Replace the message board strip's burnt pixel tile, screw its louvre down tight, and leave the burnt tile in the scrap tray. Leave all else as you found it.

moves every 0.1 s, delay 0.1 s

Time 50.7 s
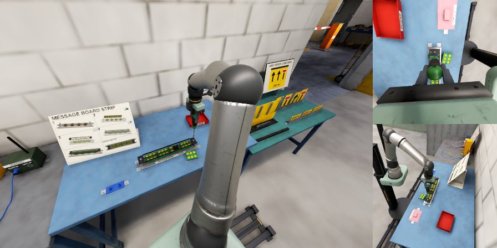C540 R511621401501600500529499404031e524531318

R500500500500557500500e494499500
R500500500500557500500
R500500500500558500500
R500499500500558500500
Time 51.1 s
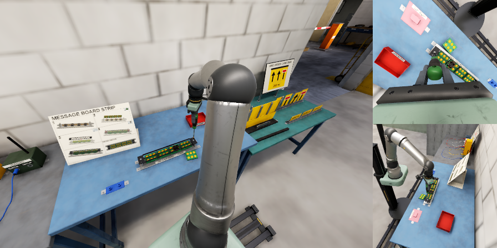C540 R511621401500600499444499417031e521530318

R500499500500557500500
R500500500500557500500
R500500500500557500500
R500500500500557500500
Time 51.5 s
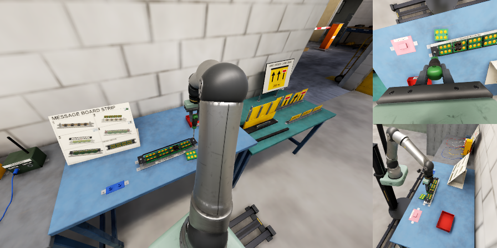C540 R511621401499600499400499491031e517530317

R500500500500558500500
R500500500500558500500
R500500500500557500500
R500500500500557500500e495500499
